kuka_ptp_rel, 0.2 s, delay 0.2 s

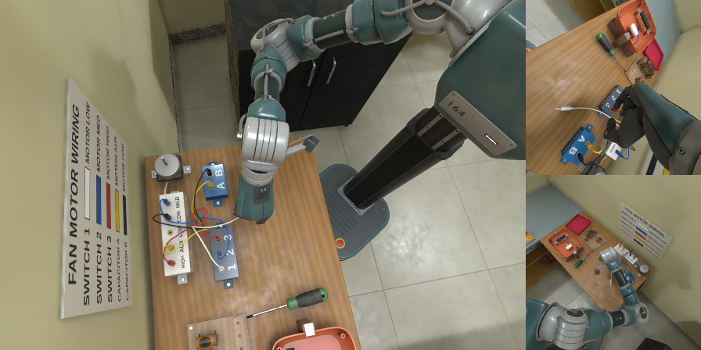R joints 27 42 -30 120 50 -93 -27, 455 -167 182, 8 -39 -92, 40 86 -33, 10, tips 18 29 106, 17 65 108, 6 44 74, -10 41 65, -21 39 59. Torso joints 822. Base. Camera 578 -34 865, -25 -22 -94, -77 64 6

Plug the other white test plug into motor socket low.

PTP_REL {A1 -2.31, A2 0.74, A3 0.85, A4 -5.86, A5 7.56, A6 0.96, A7 -6.79}
GRIP(10.2)
